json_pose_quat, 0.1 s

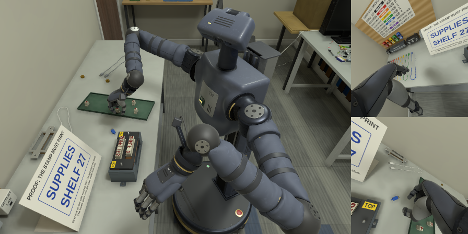R 463 -233 963, 1 0 -100, 79 -62 1, 13, tips 15 27 124, 15 67 125, 7 43 74, -10 40 66, -22 39 59. L 461 338 1114, 0 0 -100, -100 0 0, 96, tips 15 12 123, 21 -106 124, 4 -106 125, -12 -107 122, -28 -104 102. Base. Camera 550 642 1690, -30 -68 -67, -91 41 0
{"right": {"position": [0.463, -0.233, 0.963], "rotation": [0.004, 0.899, 0.437, 0.003], "gripper": 0.013, "thumb": [0.015, 0.027, 0.124], "index": [0.015, 0.067, 0.125], "middle": [0.007, 0.043, 0.074], "ring": [-0.010, 0.040, 0.066], "little": [-0.022, 0.039, 0.059]}, "left": {"position": [0.461, 0.338, 1.114], "rotation": [0.001, 0.707, -0.707, 0.000], "gripper": 0.096, "thumb": [0.015, 0.012, 0.123], "index": [0.021, -0.106, 0.124], "middle": [0.004, -0.106, 0.125], "ring": [-0.012, -0.107, 0.122], "little": [-0.028, -0.104, 0.102]}, "base": [0.000, 0.000, 0.000]}

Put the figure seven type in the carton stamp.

{"right": {"position": [0.457, -0.297, 0.961], "rotation": [0.000, 0.914, 0.405, 0.001], "gripper": 0.014, "thumb": [0.015, 0.026, 0.124], "middle": [0.006, 0.043, 0.074], "little": [-0.021, 0.039, 0.059]}, "left": {"rotation": [0.000, 0.707, -0.707, 0.000]}}
